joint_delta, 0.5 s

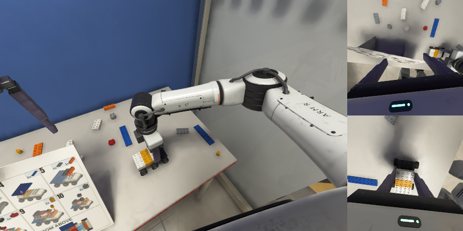R joints 81 13 -98 91 -99 80 -27, 428 -9 54, 0 0 -100, -97 -26 0, 63. L joints 129 59 -108 115 -66 96 -96, 380 270 311, 0 0 -100, 50 -86 0, 128. Torso joints 397. Base. Head -15 47. Camera 147 -21 566, 66 -18 -73, -26 -97 0

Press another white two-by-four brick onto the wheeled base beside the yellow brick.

R501501501501500500500490 B500500500 E501500
